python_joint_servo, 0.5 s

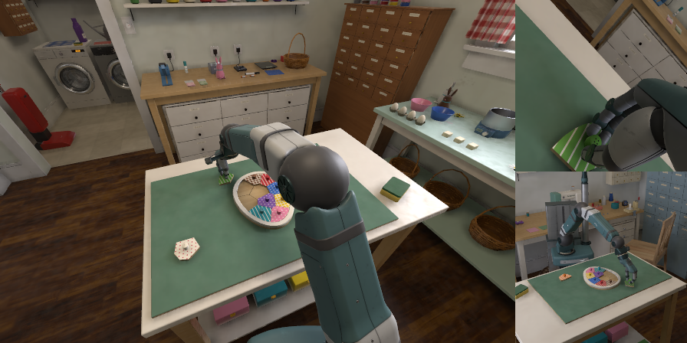R joints -27 31 83 33 0, 628 302 37, -7 -4 -100, 89 45 -8, 10, tips 15 34 125, 24 59 125, 7 58 126. Torso joints 474. Base. Camera 24 173 574, 75 0 -66, 0 -100 0
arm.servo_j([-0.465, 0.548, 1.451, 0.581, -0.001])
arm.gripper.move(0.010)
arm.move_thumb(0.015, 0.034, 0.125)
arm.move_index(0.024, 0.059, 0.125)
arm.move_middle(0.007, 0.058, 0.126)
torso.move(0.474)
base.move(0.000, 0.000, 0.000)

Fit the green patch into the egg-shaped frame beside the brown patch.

arm.servo_j([-0.453, 0.481, 1.482, 0.613, 0.008])
arm.gripper.move(0.000)
arm.move_thumb(0.015, 0.039, 0.123)
arm.move_index(0.023, 0.058, 0.125)
arm.move_middle(0.006, 0.055, 0.125)
